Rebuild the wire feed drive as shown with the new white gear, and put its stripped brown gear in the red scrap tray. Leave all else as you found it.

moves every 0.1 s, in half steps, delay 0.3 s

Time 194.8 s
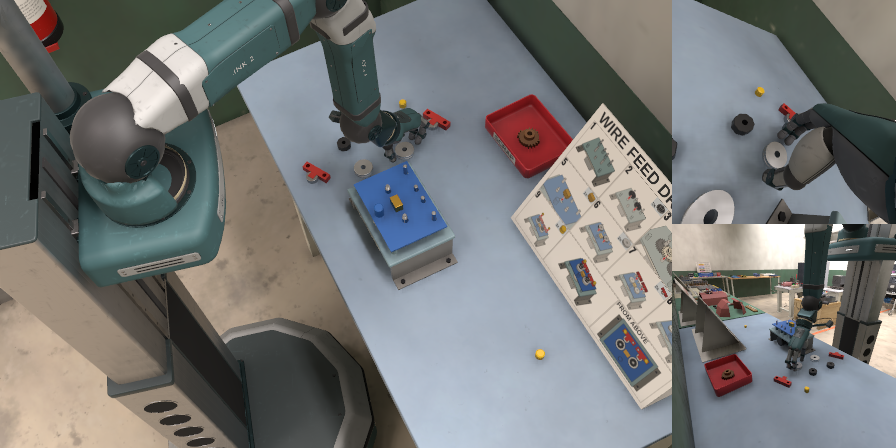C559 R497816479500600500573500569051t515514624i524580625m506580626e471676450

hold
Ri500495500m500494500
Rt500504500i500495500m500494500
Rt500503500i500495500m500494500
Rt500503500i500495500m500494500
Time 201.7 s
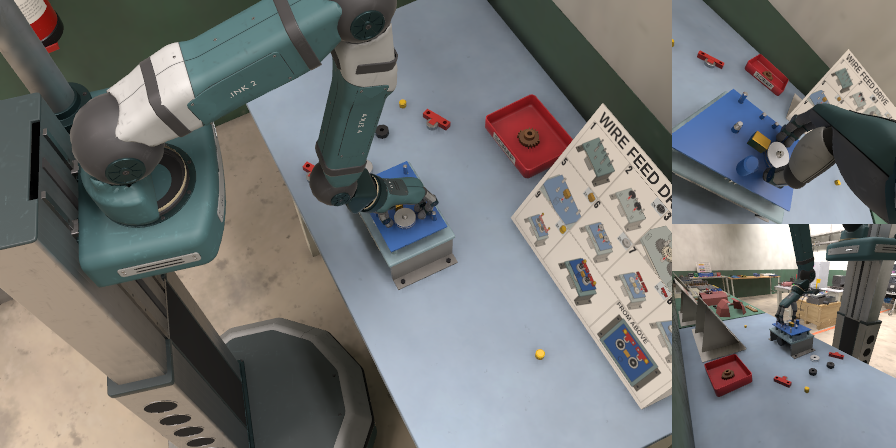C559 R496792424502600500595498531048t515514624i524577625m507577625e487653417

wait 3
R500480500m499501500
R499460502
R490446520500494500500
R478446541500486500500m500499500
R463464572499476502500
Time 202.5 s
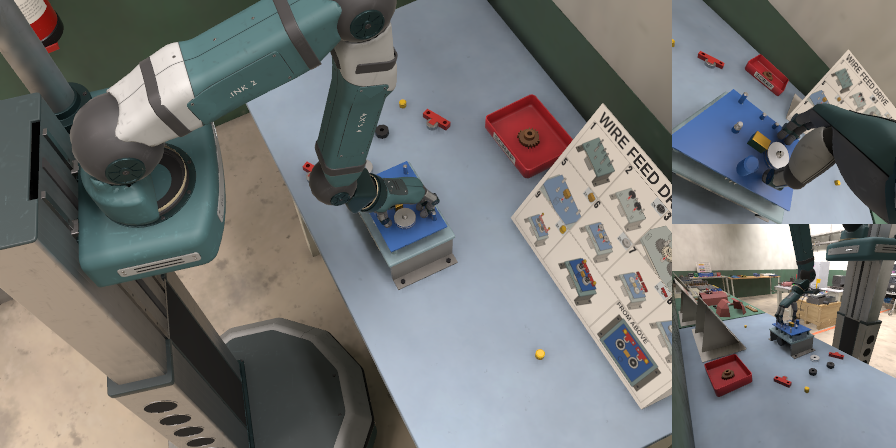C559 R496791424502600500595498531052t514513624i524579625m507580625e486652417

R452486595499468502500
R444498609499462502500
R442500610500462500500
R442502610502464501500
R442510608502466501500
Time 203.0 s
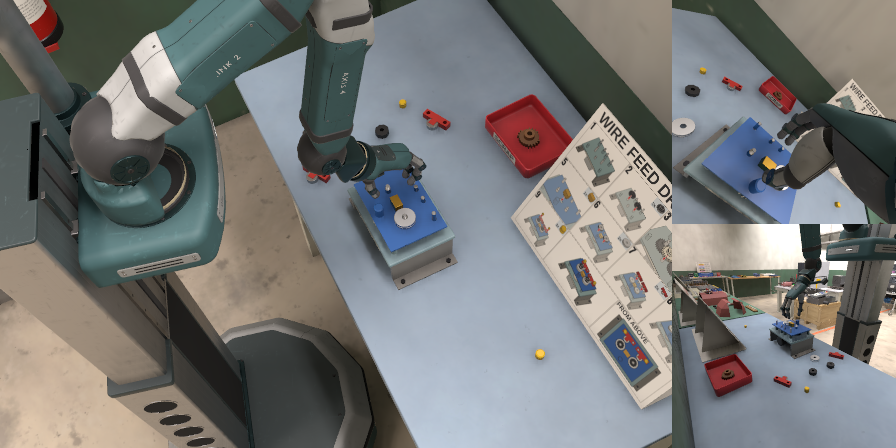C559 R488781439501600500587499549051t515513624i524579625m506580625e475641430

R450538594499472502500
R463570573499478502500
R477596542
R489602517502496501500
R497582503
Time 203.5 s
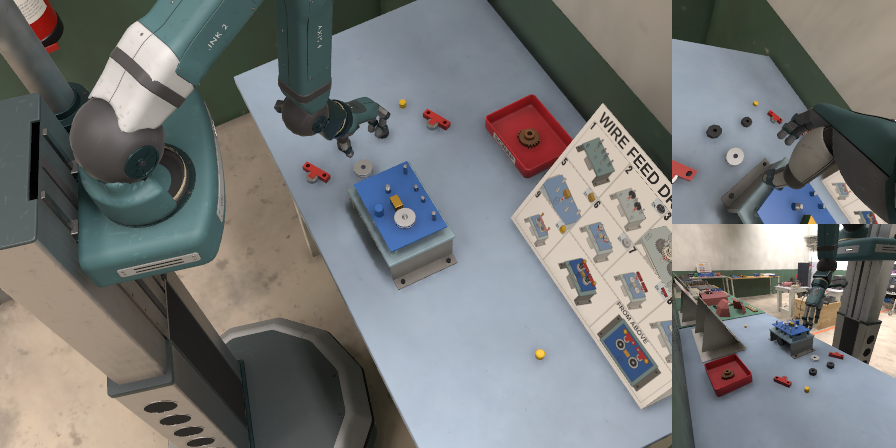C559 R477783463501600500571499570051t515513624i524579625m506580625e465643446

R497556501
R498526499
R500510500
hold
hold
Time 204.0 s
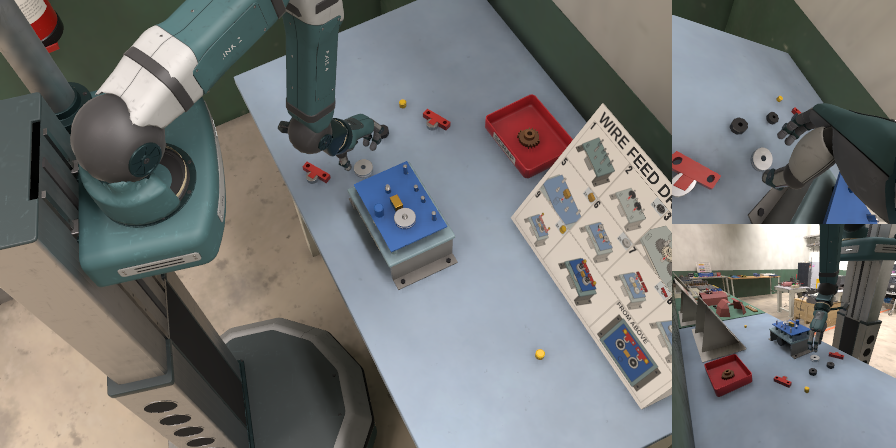C559 R474805468500600500567500574051t515513624i524579625m506580625e466666454

hold
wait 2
R502506501
R503514503
R504526506
R506536507
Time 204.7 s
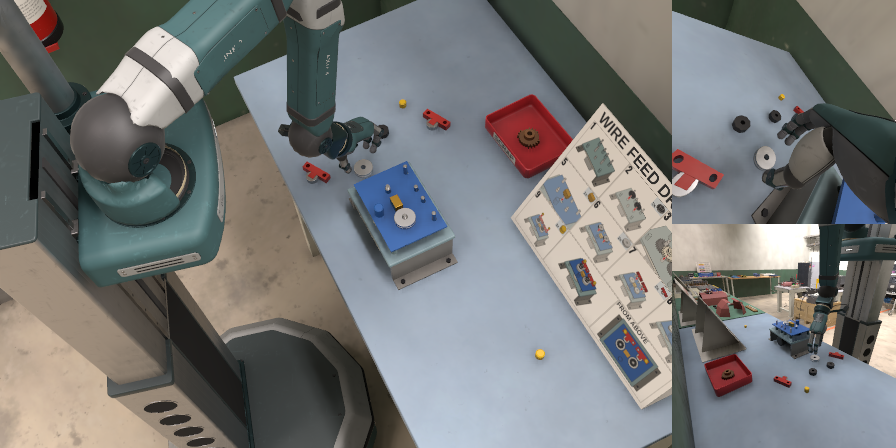C559 R474806468500600500568500574051t515513624i524579625m506580625e466666454

R505542504
R502540501
R500526500
hold
hold
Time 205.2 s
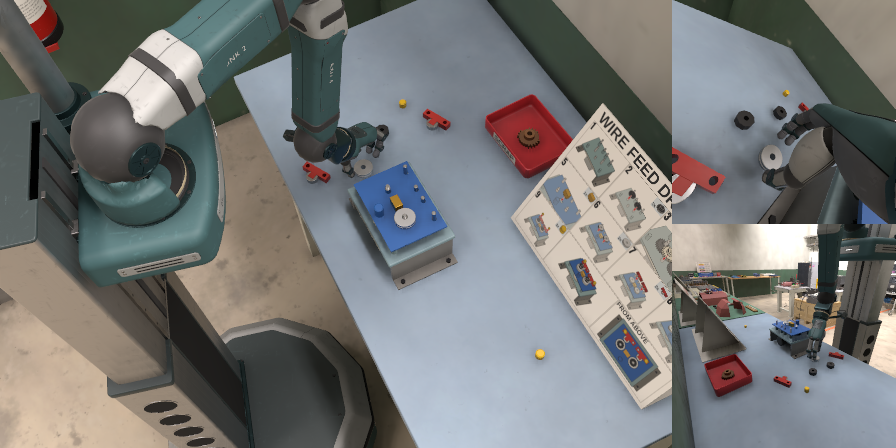C559 R475813470500600500568500574051t515513624i524579625m506580625e466673454

Rt501505500i500495500m500495500
hold
Rt500505500i500495500m500495500
Rt500504500i500495500m500495500
Rt500504500i500495500m500495500
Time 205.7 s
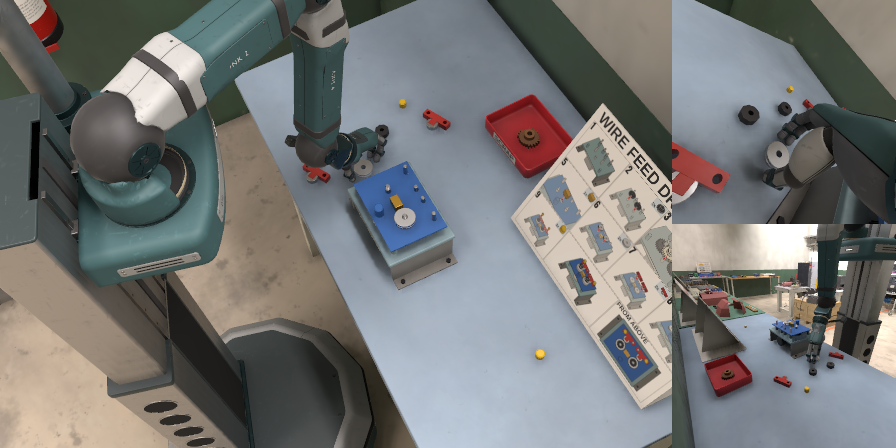C559 R475816470500600500568500574049t515514624i524578625m506579625e466676454

Rt500504500i500495500m500495500
Rt500505500i500499500m500495500
Rt500503499i500499499m500499499
Rt501508498i499496499m500497498
Rt501513497i499494499m500495498
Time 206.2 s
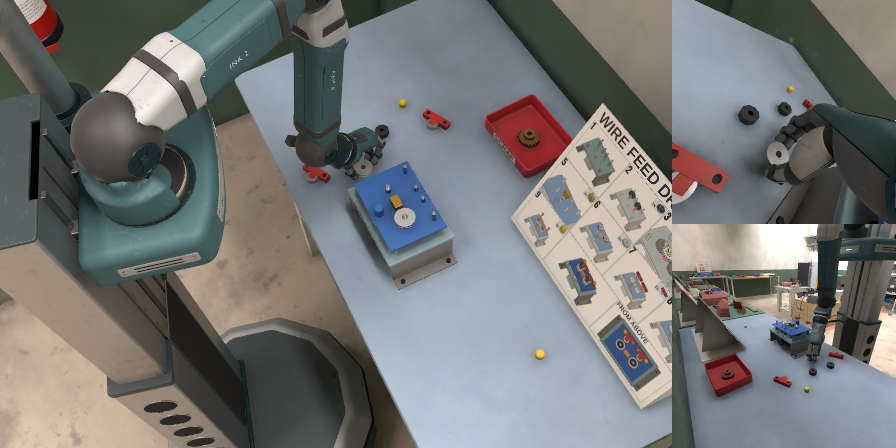C559 R475816470500600500568500574035t515520625i524571626m506570626e466676454

Ri499493499m500494498
Rt501513498
hold
hold
hold
R500488500
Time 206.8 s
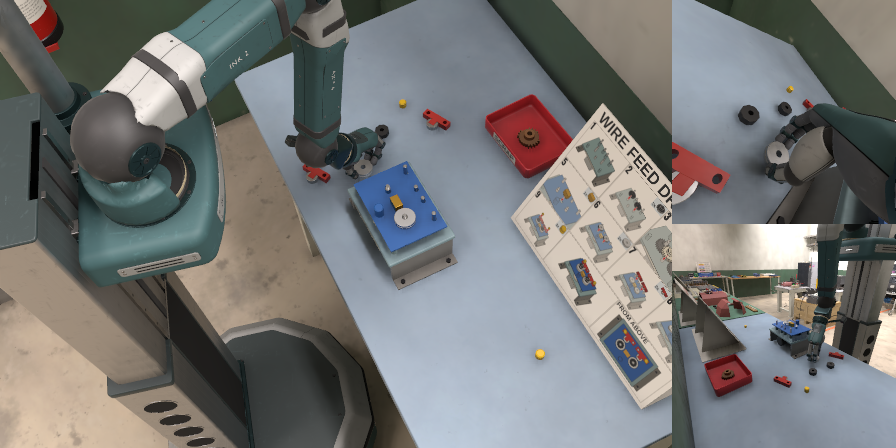C559 R475816470500600500568500574033t515522624i524570625m506570625e466676454

R500472500
R500440500
R499410497
R499388497
R502384494
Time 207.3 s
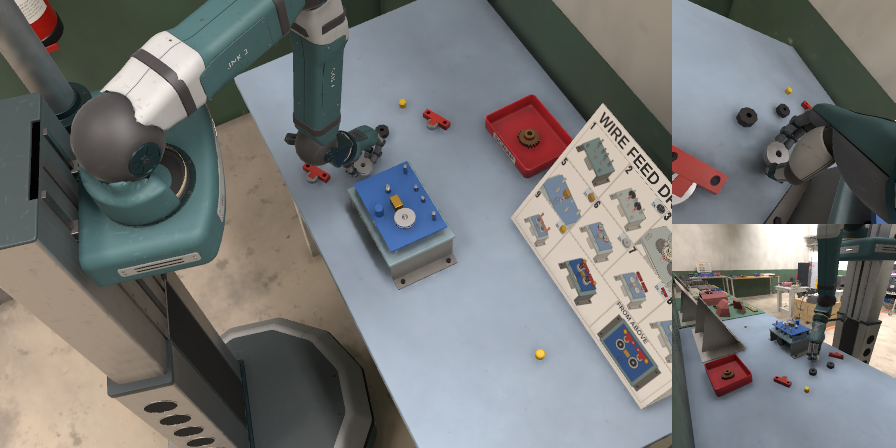C559 R475814470500600500568500574033t515522624i524570625m506570625e466674454

R511392477500506500500
R524408449500514500500
R538444420500524500500
R548476401500530500500
R550498395501534498500
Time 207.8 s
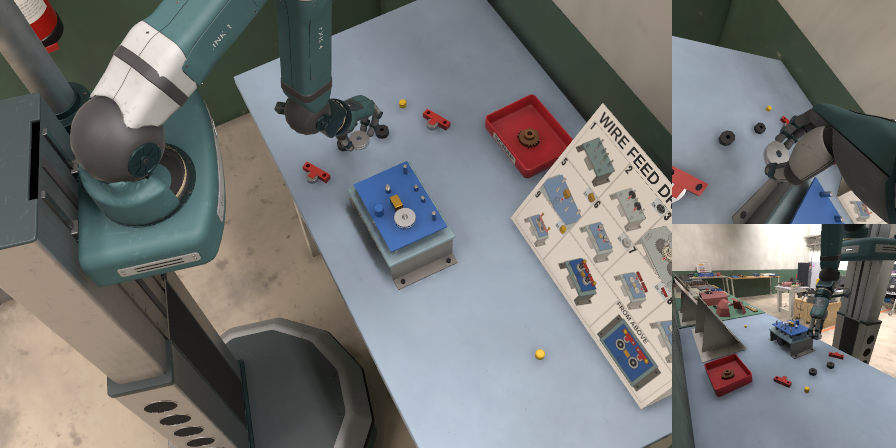C559 R476788468501600500569499573033t515522624i524570625m506570625e464647449

R548506401501532498500
R534520430501522498500
R520528461498512499500
R508522484
hold
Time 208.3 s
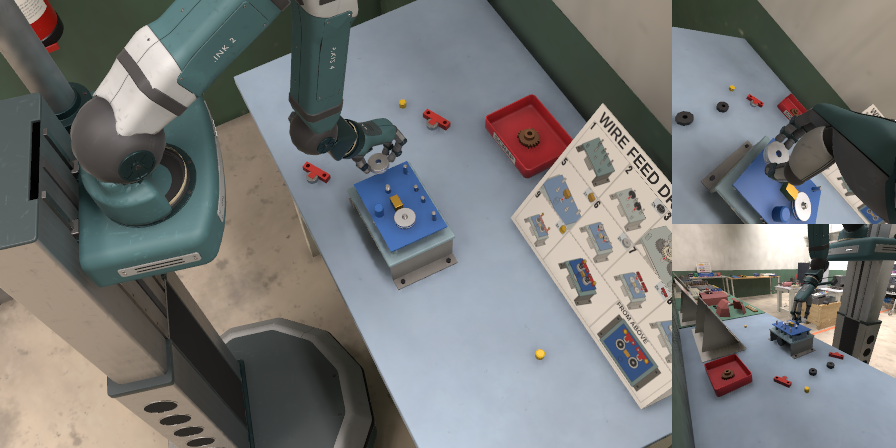C559 R486781445501600501585498553033t515522624i524570625m506570625e474641433

hold
hold
hold
hold
R500502500
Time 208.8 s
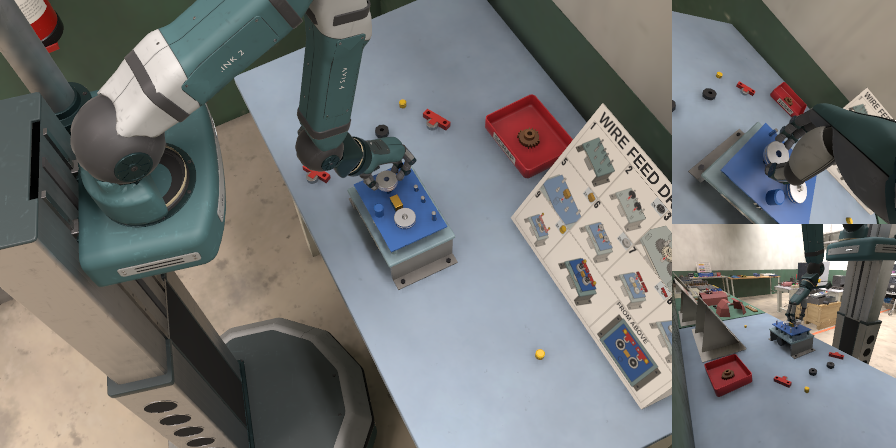C559 R488785440501600501587499549033t515522624i524570625m506570625e478645430

R500506500
R501514498
R500520500
R500522500
R500518500
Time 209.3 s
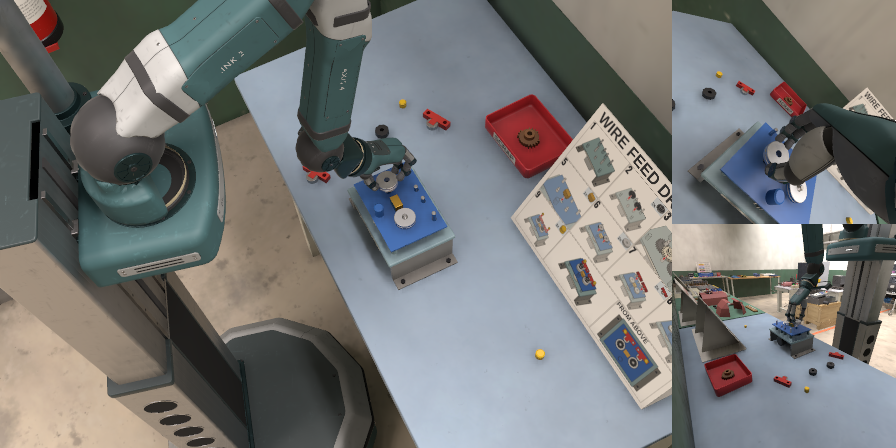C559 R489785440501600501587498549033t515522624i524570625m506570625e478646430

R500512500t500512497
hold
hold
hold
R499494497
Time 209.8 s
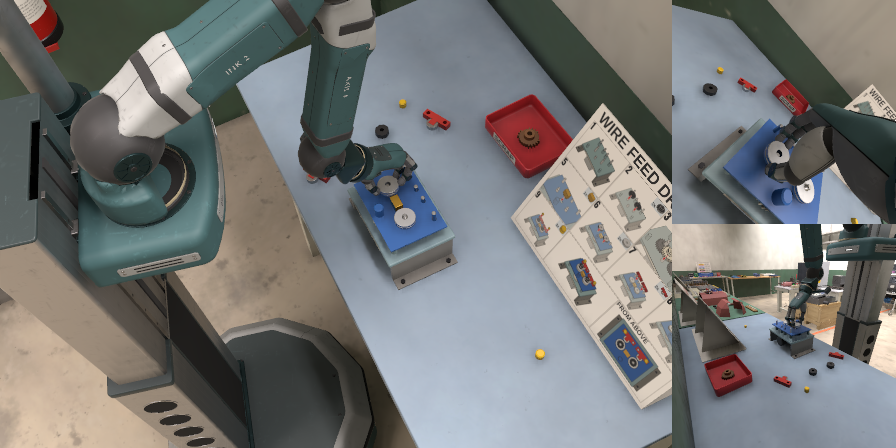C559 R489789440502600501587498549033t515522624i524570625m506570625e479650431

R499484497
R500476500
R500476500
R500484500
hold
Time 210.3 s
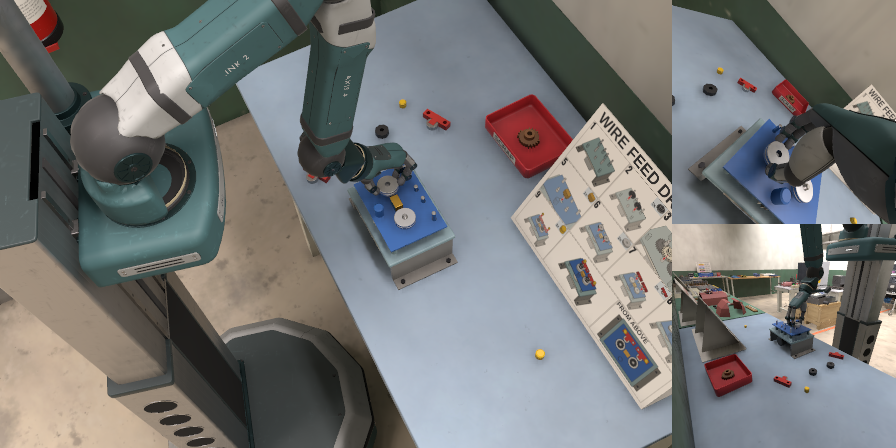C559 R489788440501600500587499549033t515522624i524570625m506570625e479649430

R500498500
hold
hold
R500500500
R500504500
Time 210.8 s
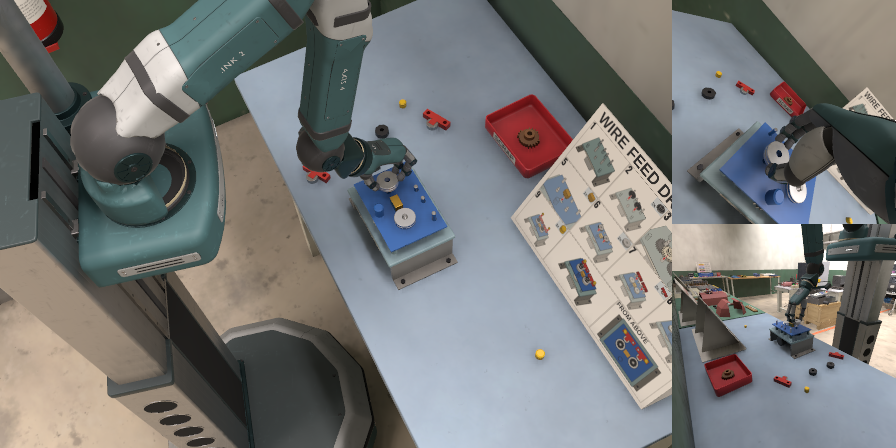C559 R489785440501600501587499549033t515522624i524570625m506570625e478646430

R500512500
R498520499
R498522499
R500518500
R500512500
R500504500
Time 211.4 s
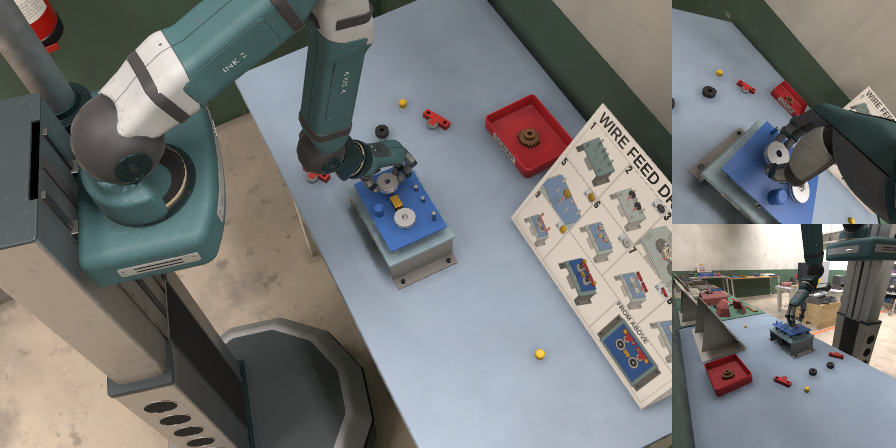C559 R488787440501600501587498549033t515522624i524570625m506570625e479648430

hold
hold
R500506500
R500512500
hold
hold
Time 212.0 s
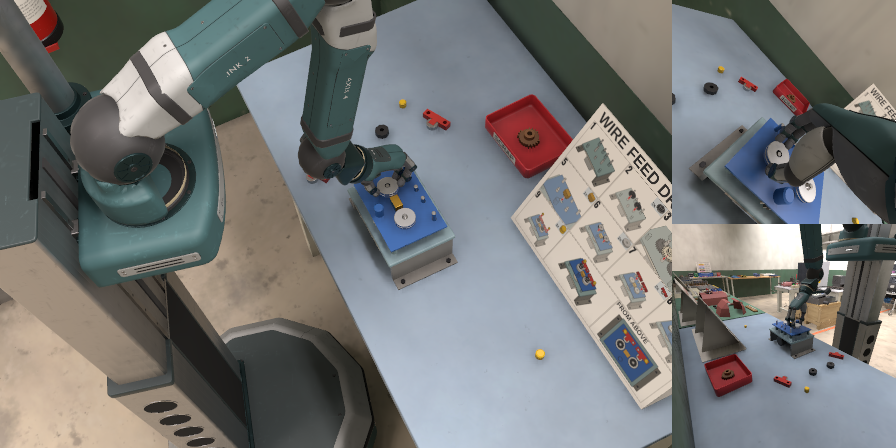C559 R489790440501600501587498549033t515522624i524570625m506570625e480652431

hold
R500500500t501509499i500494499m500496500
Rt500503500i500498500m500499500
Rt500499500i500501500m500501500
Rt500497500i500504500m500503500
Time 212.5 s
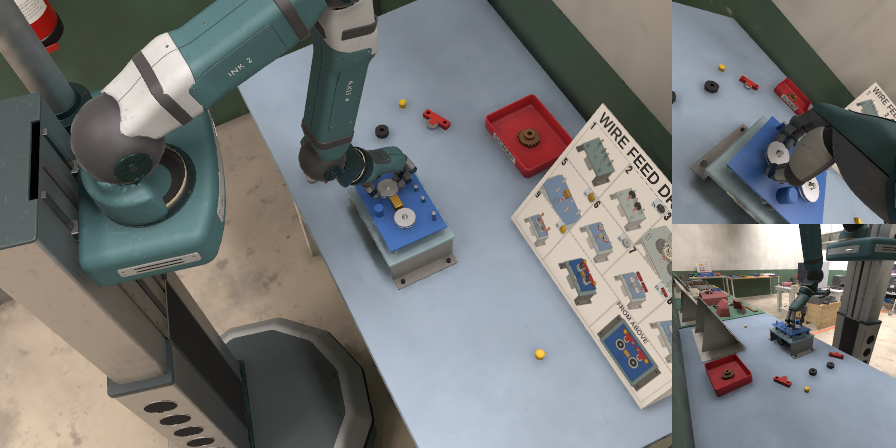C559 R488792440501600501587499549033t515522624i524570625m506570625e480653431

Rt500496500i500505500m500505500
Rt500492500i500508500m500508500
Rt500495500
hold
hold
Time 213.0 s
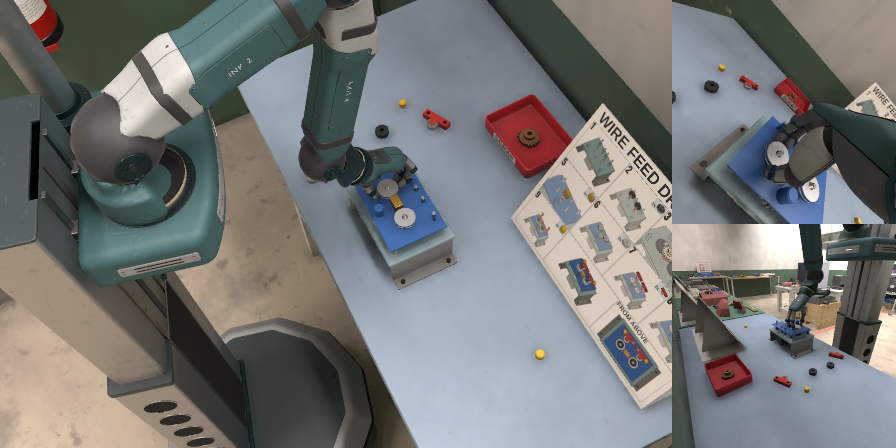C559 R488792440501600501587498549040t515519624i524574626m506573625e480653431

hold
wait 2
R500480500
R497460503t501507500i500494500m500494500
R482446514502494501500t501513500i500488500m500488500
R461448528500488500500t500509500i500491500m500491500
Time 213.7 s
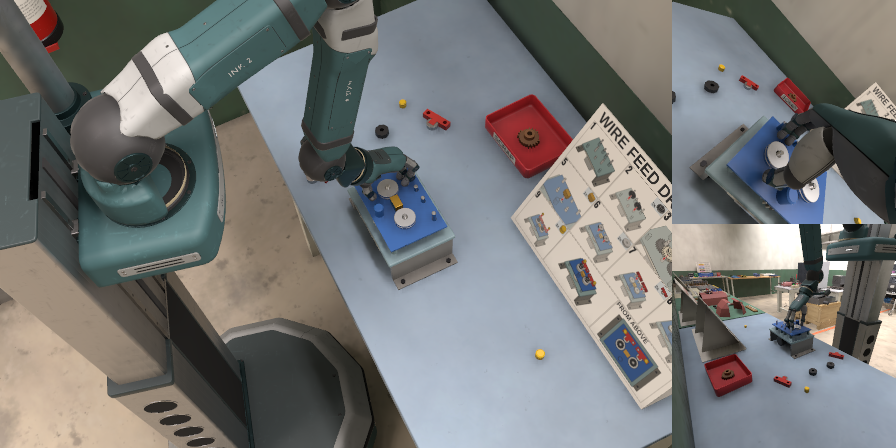C559 R489791440501600501587499549051t515514624i524580625m506580625e480652431

R436466548500478500500t500505499i499498499m500498499
R417488564499470502500t500502500i500497500m500497500
R405506572501466503500i500497500m500498500
R405518572501466503500t500506499i500495499m500495499
R412544560501468503500t500501500i500499500m500499500
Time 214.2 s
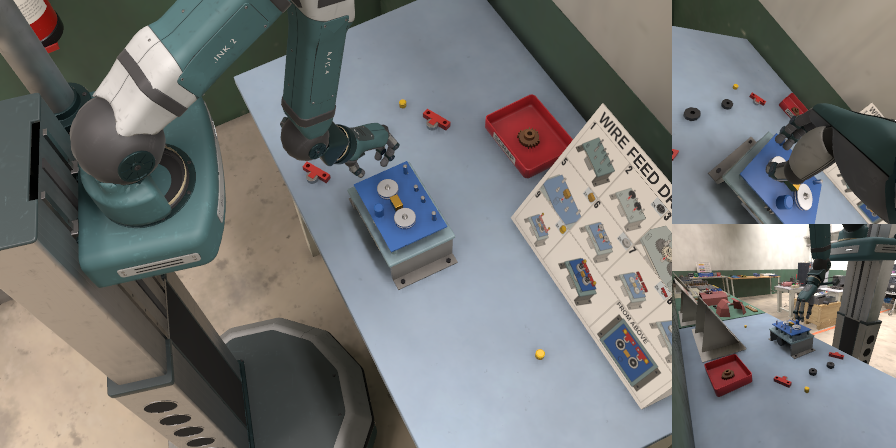C559 R477781449501600501579499561030t515525624i524570625m506570625e470642439

R425572548501474503500t500505499i499498500m500497500
R441592535501480503500t500501500i500501500m501500500
R454596525501486503500t500506499i500497499m500497499
R471578514t500497501i500501501m500501501
R487552506t500497501i500501501
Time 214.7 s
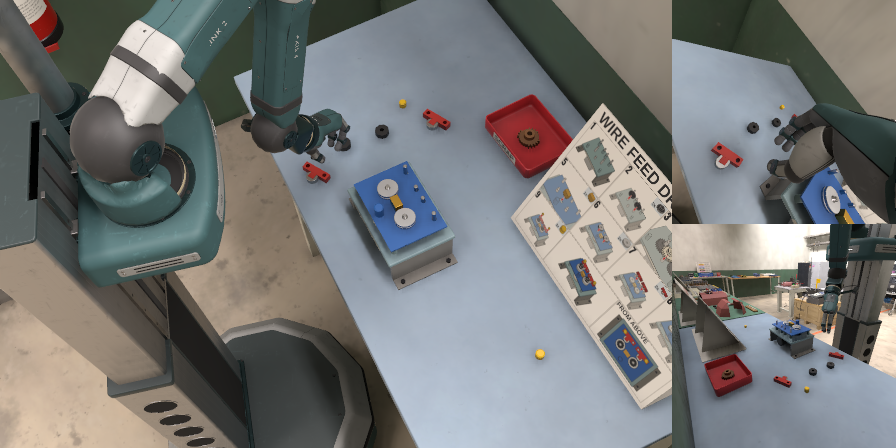C559 R458794463499600501562500579021t515529624i523566625m506566625e459657457

R495524502m500502501
R497508501
hold
R498500499500500500500
hold
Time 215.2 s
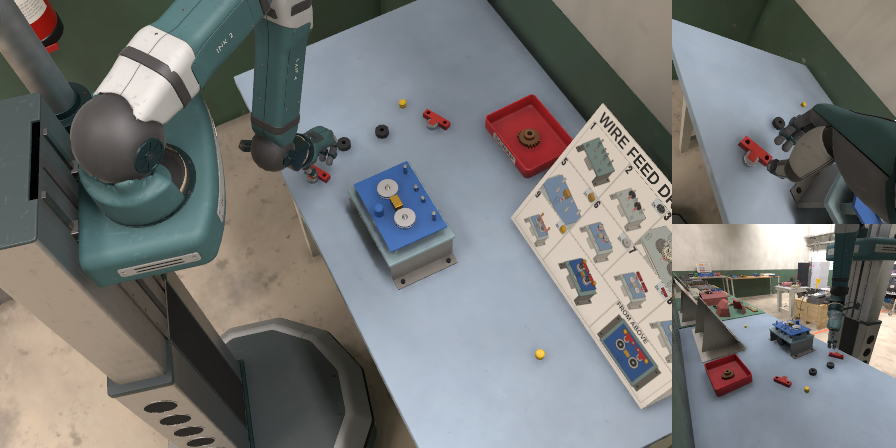C559 R454806465498600502559500581024t515527624i524567626m506567626e457670461

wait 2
R502506501499498497500
R503514503499496497500
R504526506497494497500
R503536510497492497500
R502542507
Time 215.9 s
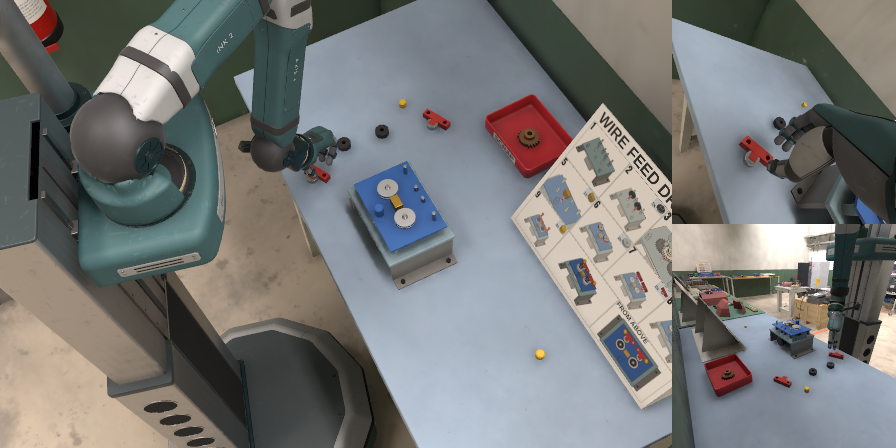C559 R454807465499600502558499581024t515527624i524567626m506567626e457670462

R501540503
R501526498
hold
hold
Rt500506500i500494500m500494500
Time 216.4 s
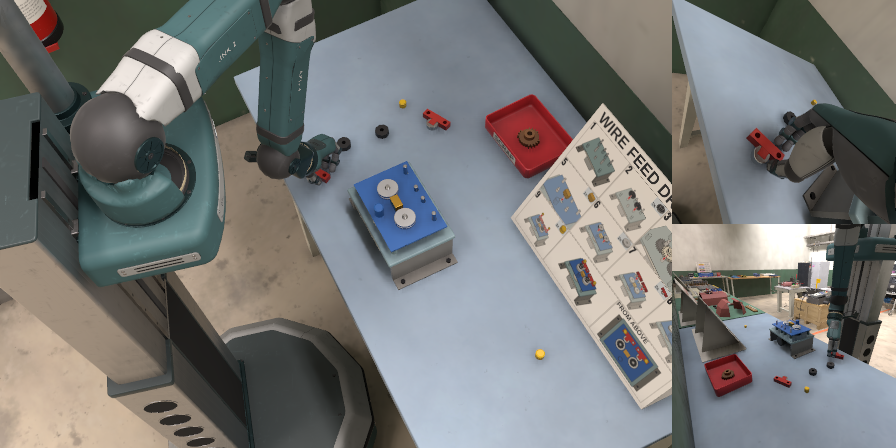C559 R455816466500600500555500583024t515527624i524567626m506567626e457679462

hold
Ri500494500m500494500
Rt500505500i500494500m500494500
R500500500t500499500i500499500m500494500
Rt500506498i499496498m500497498
Rt501517494i498491497m500494496
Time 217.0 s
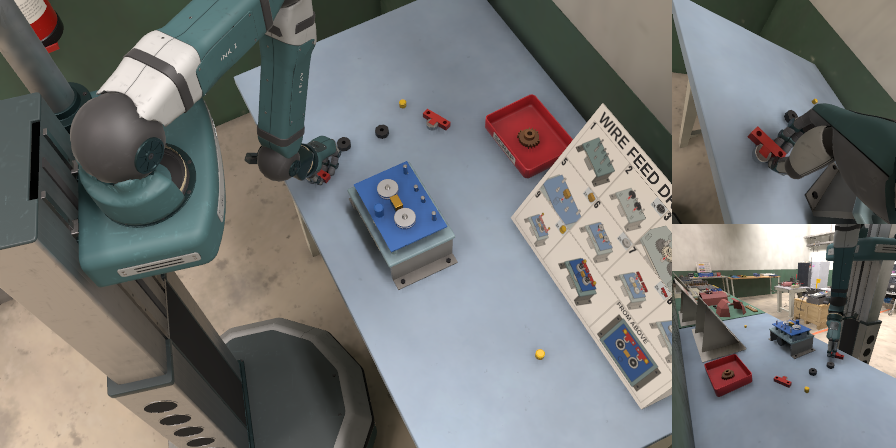C559 R455816466501600500555500583014t515532625i524562626m506561626e457680462

Rt503528489i498487495m499490494
Rt503529488i498486495m499488494
Ri498485494m499487493
hold
hold
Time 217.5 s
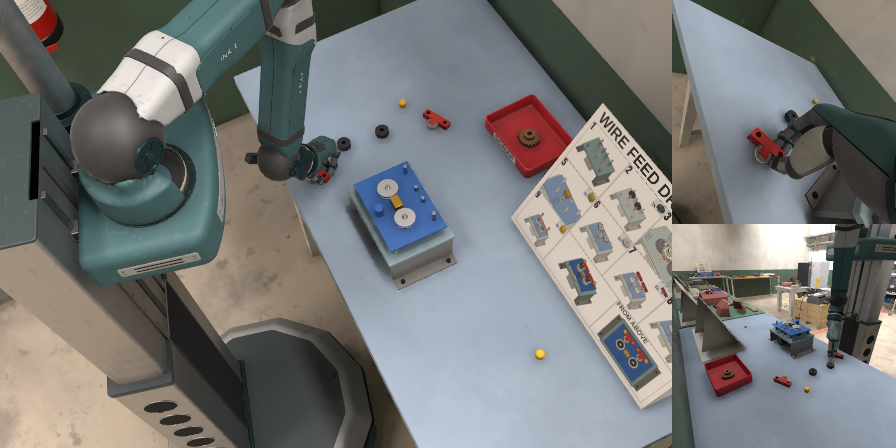C559 R455816466501600500555500583010t515534624i524559626m506559625e457680462

R500488500
R503472499
R508446497500502500500
R512424492500504500500
R522408487502510501500
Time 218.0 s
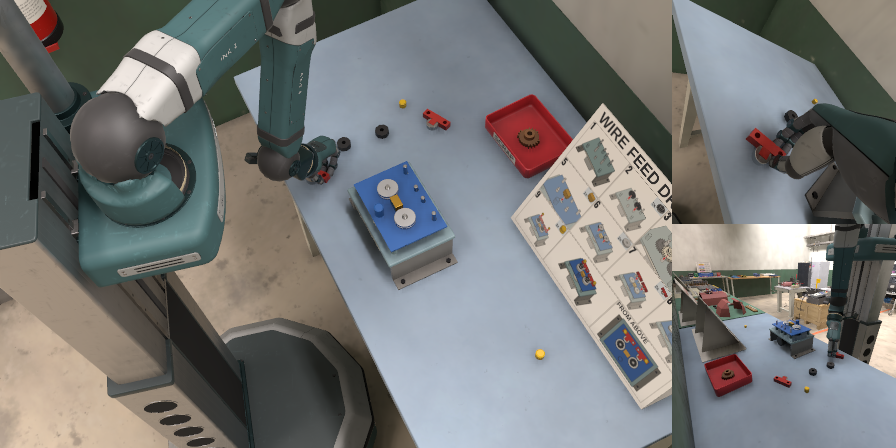C559 R455816466501600500555500583010t515534624i525558625m507559625e457679462

R531402482502514501500
R540404479502516501500
R547410473502518501500
R563430465502524501500t505528488
R580452456502530501500
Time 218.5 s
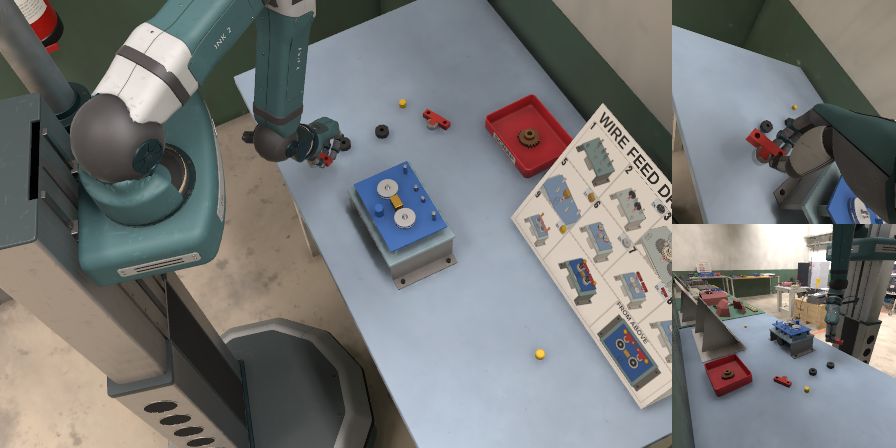C559 R460794463501600501561499579010t515534624i525558625m507559625e460654455

R590476452502532501500
R596490447500532500500
R598498446500530500500
R598500446500530500500
R591506448500526500500
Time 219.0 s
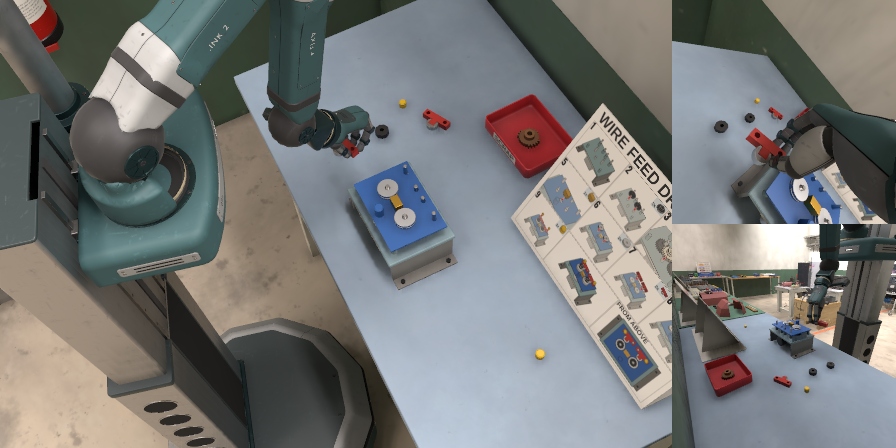C559 R478781454500600503578498562010t515534624i525559625m507559625e470641439

R581510452501522498500
R556518468501514498500
R528524483500508500500
R509518495
hold
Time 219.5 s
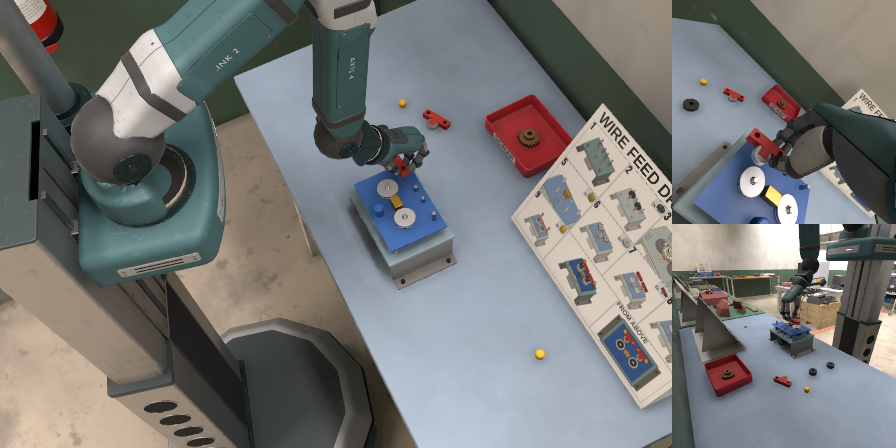C559 R500782442501600503591498542010t515534624i525559625m507559625e479643426

R501500498
hold
hold
hold
R500502500
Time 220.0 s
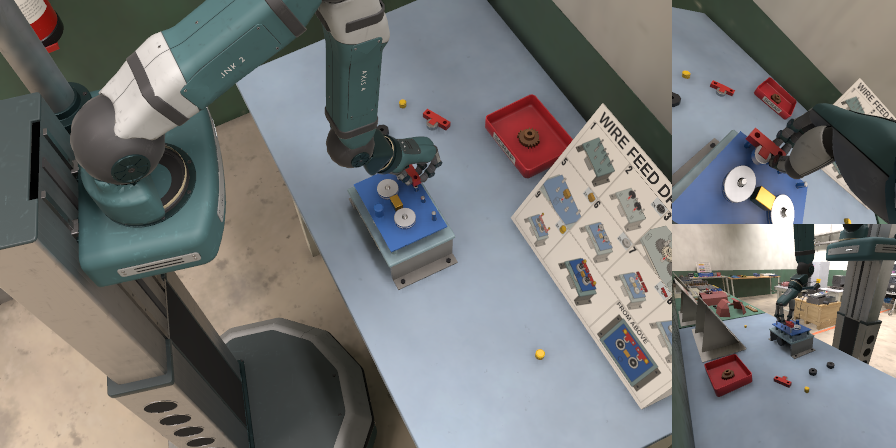C559 R502785440501600503591498541010t515534624i525559625m507559625e480645425

R498504499
R498506499
R500504500
R500504500502502501500
R500504500502504501500
R500504500500500500500
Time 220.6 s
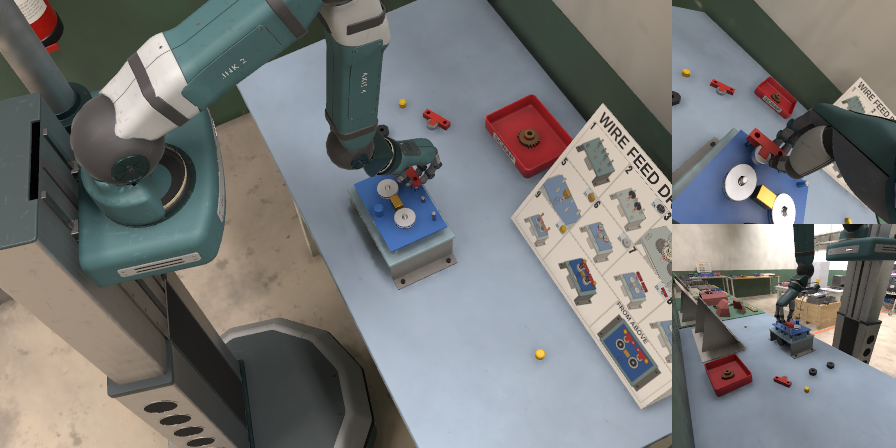C559 R502786440501600503591498541010t515534624i525559625m507559625e480646425

R498502499496496499500
R498502499498496499500t506528488i496485494m498487494
R500502500500500500500
R500502500502502501500
hold
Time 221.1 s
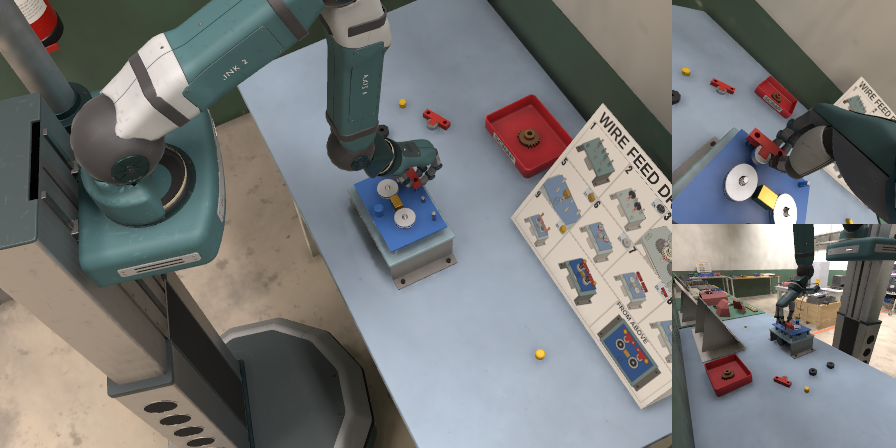C559 R502787440501600502591498541010t516534624i525559625m506559625e481647426

hold
hold
R502506501
R503512499
R501514498
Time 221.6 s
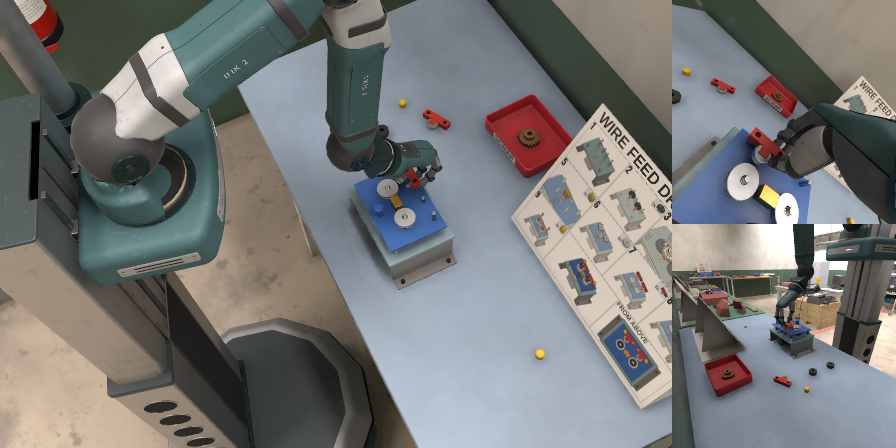C559 R501787440501600503591498540010t516534624i524559625m505558625e481647426

R500512500
R500510500
hold
R501500498
hold
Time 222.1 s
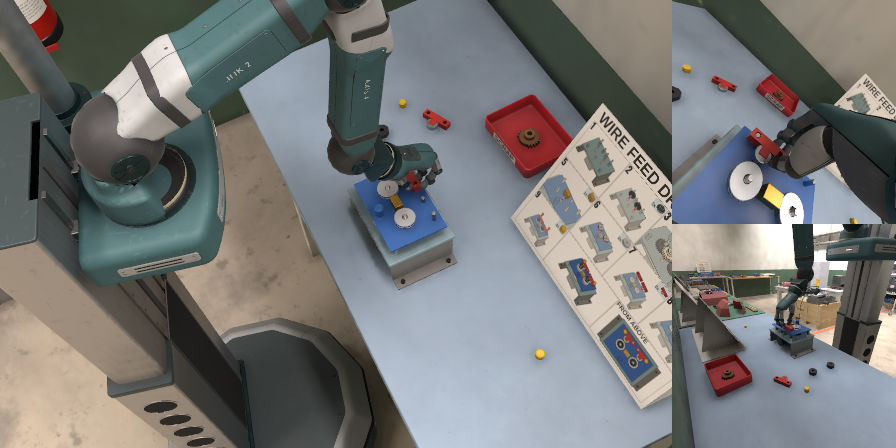C559 R502790440501600503591498541010t516534624i524559625m505559625e482650426

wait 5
Rt505528488
hold
hold
R501506498
R501510498
R501508498
R501504498
hold
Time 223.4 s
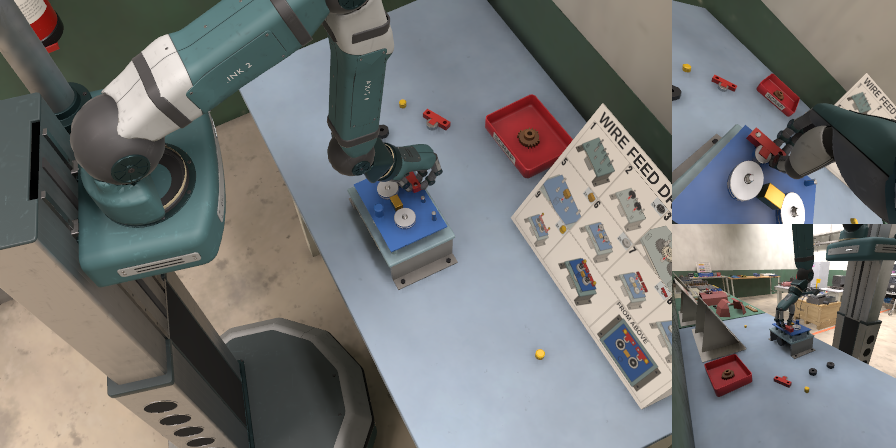C559 R502791440501600503591498540010t515534624i524559625m505559625e482652426

hold
Rt503522492i497488496m500491496
Rt501508498i499496499m500497499
Rt500499500i500501500m500501500
Rt500497500i501503500m500503500
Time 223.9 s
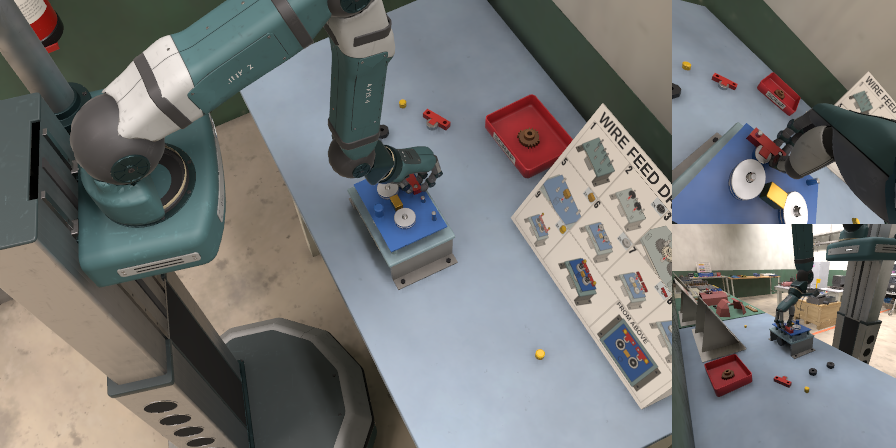C559 R502792440501600503591498540010t515534624i524559625m505559625e482652426

Rt500495500i500505500m500505500
Rt500494500i500507500m500507500
Rt500496500i500505500m501505500
hold
hold
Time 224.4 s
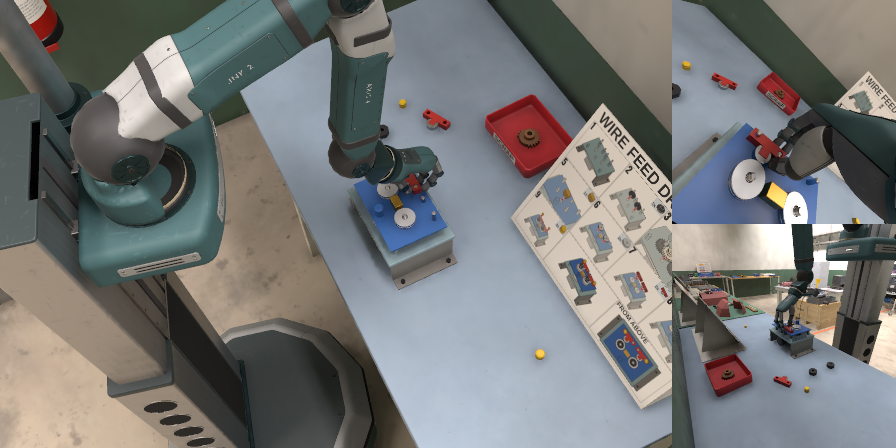C559 R502792440501600503591498540017t515530624i524562626m505562625e482652426

hold
R500480500
R501460503
R505446519498494499500
R512446541498488499500
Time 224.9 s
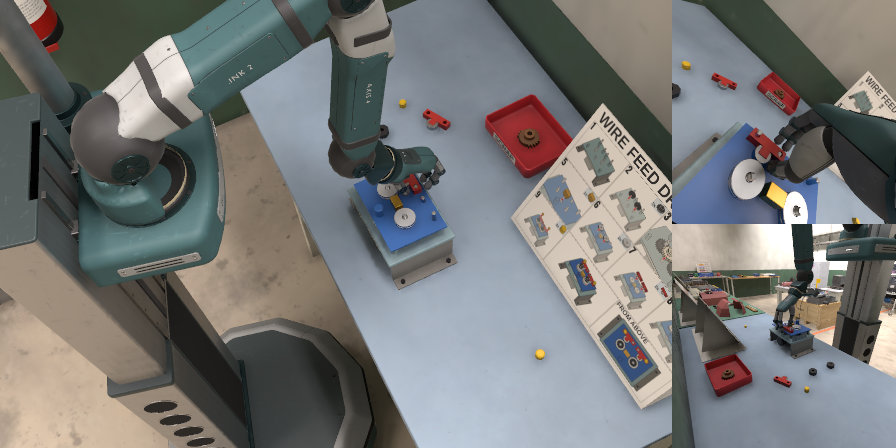C559 R502791440501600503591498540026t515526624i524567626m506567626e482651426

R521462573496480499500
R527484596494474498500
R530498610494472498500
R529504612494474498500
R528518610495474496500
